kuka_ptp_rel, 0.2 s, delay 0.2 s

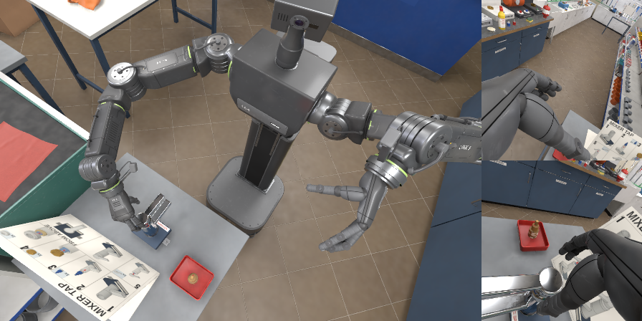R joints 73 43 -79 78 105 -55 -22, 581 -150 212, -19 17 -97, 63 78 1, 70, tips 12 -2 105, 20 81 106, 5 81 106, -9 33 56, -18 33 50. L joints 7 115 35 119 103 -62 116, 449 256 628, 50 -68 -54, -71 -68 21, 81, tips 13 10 103, 18 -89 104, 3 -89 105, -11 -90 102, -24 -88 86. Torso joints 812. Base. Camera 654 175 1049, -45 -18 -88, -55 83 11

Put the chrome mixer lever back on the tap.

R: PTP_REL {A1 -0.84, A2 7.02, A3 -0.10, A4 5.57, A5 3.05, A6 3.05, A7 4.50}
R: GRIP(70.5)
L: PTP_REL {A1 -0.02, A2 -0.09, A3 -0.07, A4 0.05, A5 -0.10, A6 0.04, A7 0.00}
